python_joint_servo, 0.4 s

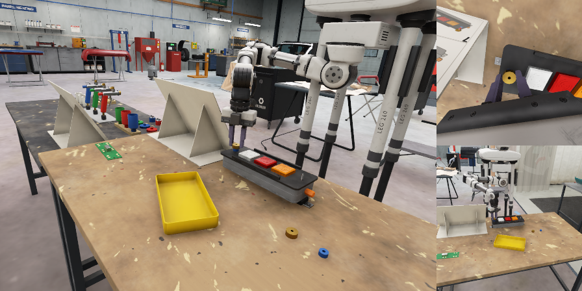R joints 82 99 -98 126 -87 78 -165, 608 -134 96, 0 0 -100, -46 89 0, 27. Torso joints 681. Base. Camera 1220 461 407, -62 -70 -36, -76 64 6
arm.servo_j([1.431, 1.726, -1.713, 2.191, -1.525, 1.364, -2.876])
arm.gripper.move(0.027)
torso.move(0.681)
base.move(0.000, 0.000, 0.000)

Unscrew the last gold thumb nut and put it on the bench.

arm.servo_j([1.431, 1.726, -1.713, 2.192, -1.525, 1.363, -2.875])
arm.gripper.move(0.042)
